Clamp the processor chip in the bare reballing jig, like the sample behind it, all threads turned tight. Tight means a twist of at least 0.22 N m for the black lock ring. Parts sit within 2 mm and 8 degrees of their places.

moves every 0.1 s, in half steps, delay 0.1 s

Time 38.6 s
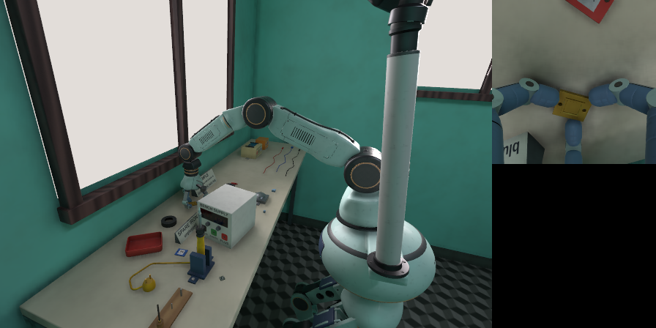C521 R445640484500600499402500478033t500476632i522512632m478512632e513530455

R508446498500486500500
R525434502500470500500
R559442514500454500500
R591458526499440498500
R609470530499434498500
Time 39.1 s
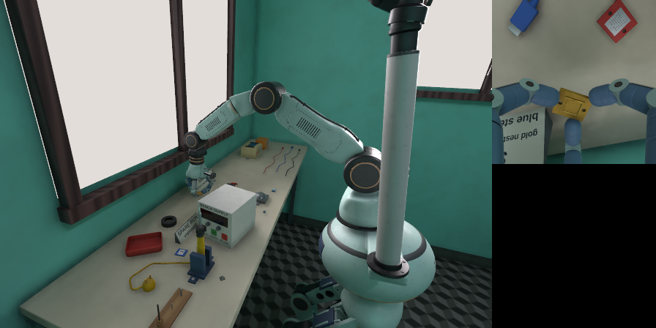C521 R454626486499600500412499453033t500476632i522512632m478511632e519517455

R611478529500436500500
R613480529500446500500
R615482528501460498500m507499497
R614486526501478498500
R616488524
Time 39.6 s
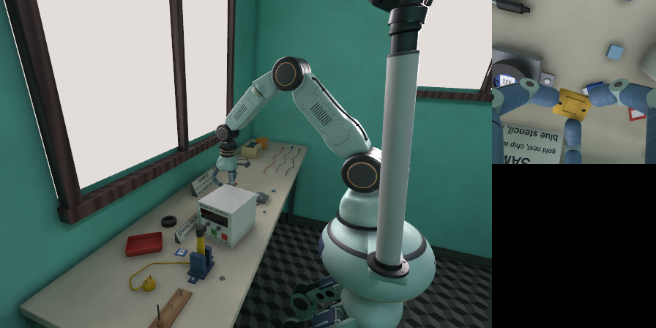C521 R485620493499600500444500417033t500476632i522512632m479511632e535498456

R615488522i493496496
R613490520
R605494516
R596498512
R566506508
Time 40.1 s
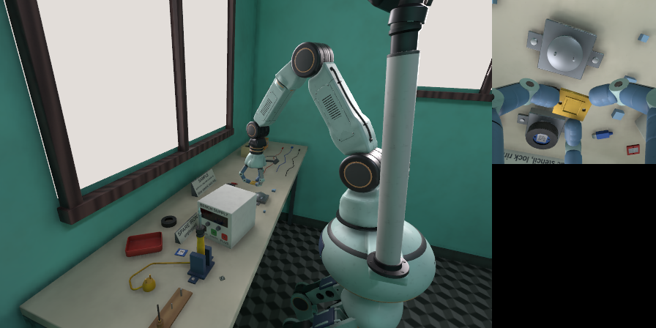C521 R516617498499600500445500416033t500476632i522512632m479511632e551488456

R534512506499500498500
R513510503
hold
hold
hold
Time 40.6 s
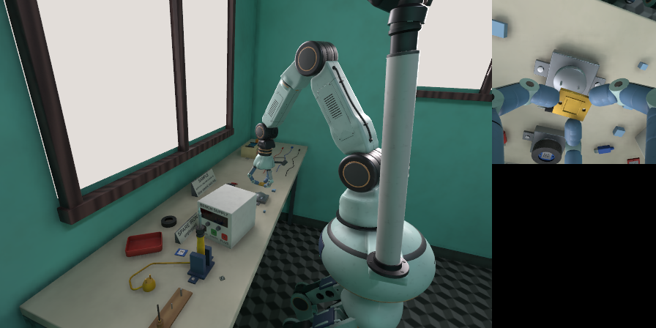C521 R523619499500600500445500416033t500476632i522512632m479511632e554486457

R496508501500498500500
R495520503500496500500
R495534505500494500500
R493542506500494500500
R495536503
